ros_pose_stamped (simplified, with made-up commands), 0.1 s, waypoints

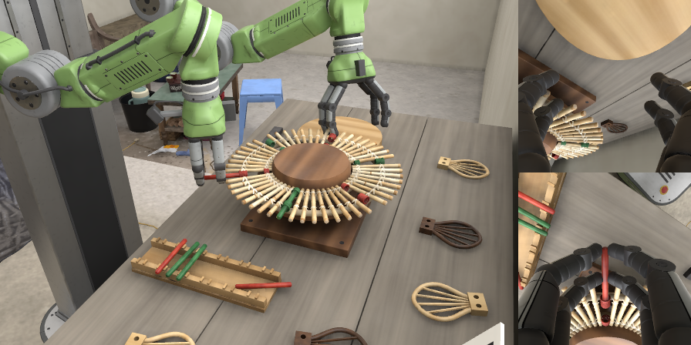R 443 -59 105, 0 0 -100, -65 76 -1, 4, tips 19 -9 147, 18 11 147, -18 10 147, -18 -9 146. L 574 259 99, 24 -18 -95, 59 81 0, 99, tips 18 58 147, 18 -57 147, -18 -58 147, -18 57 146. Base. Camera 929 -579 537, -50 69 -52, 82 57 -4
right_pose: {position: {x: 0.4427, y: -0.0594, z: 0.1053}, orientation: {x: -0.348, y: 0.937, z: -0.003, w: 0.001}}
right_gripper: {position: 0.0036}
right_thumb: {thumb_x: 0.0189, thumb_y: -0.0088, thumb_z: 0.1470}
right_index: {index_x: 0.0184, index_y: 0.0107, index_z: 0.1469}
right_middle: {middle_x: -0.0184, middle_y: 0.0099, middle_z: 0.1466}
right_ring: {ring_x: -0.0184, ring_y: -0.0094, ring_z: 0.1464}
left_pose: {position: {x: 0.5740, y: 0.2593, z: 0.0990}, orientation: {x: 0.306, y: 0.940, z: -0.049, w: 0.145}}
left_gripper: {position: 0.0992}
left_thumb: {thumb_x: 0.0184, thumb_y: 0.0577, thumb_z: 0.1466}
left_index: {index_x: 0.0184, index_y: -0.0575, index_z: 0.1467}
left_middle: {middle_x: -0.0184, middle_y: -0.0577, middle_z: 0.1466}
left_ring: {ring_x: -0.0184, ring_y: 0.0575, ring_z: 0.1464}
base: {forward: 0.0000, left: 0.0000, turn_left: 0.000}

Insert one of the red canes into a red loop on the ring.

right_pose: {position: {x: 0.4417, y: -0.0603, z: 0.1060}, orientation: {x: -0.348, y: 0.937, z: 0.008, w: 0.024}}
right_gripper: {position: 0.0055}
right_thumb: {thumb_x: 0.0189, thumb_y: -0.0104, thumb_z: 0.1470}
right_index: {index_x: 0.0184, index_y: 0.0122, index_z: 0.1469}
right_middle: {middle_x: -0.0184, middle_y: 0.0114, middle_z: 0.1466}
right_ring: {ring_x: -0.0184, ring_y: -0.0109, ring_z: 0.1464}
left_pose: {position: {x: 0.5742, y: 0.2606, z: 0.0990}, orientation: {x: 0.305, y: 0.940, z: -0.049, w: 0.144}}
left_gripper: {position: 0.0995}
left_thumb: {thumb_x: 0.0184, thumb_y: 0.0579, thumb_z: 0.1466}
left_index: {index_x: 0.0184, index_y: -0.0578, index_z: 0.1466}
left_middle: {middle_x: -0.0184, middle_y: -0.0580, middle_z: 0.1465}
left_ring: {ring_x: -0.0184, ring_y: 0.0578, ring_z: 0.1464}
base: {forward: -0.0001, left: 0.0000, turn_left: -0.001}
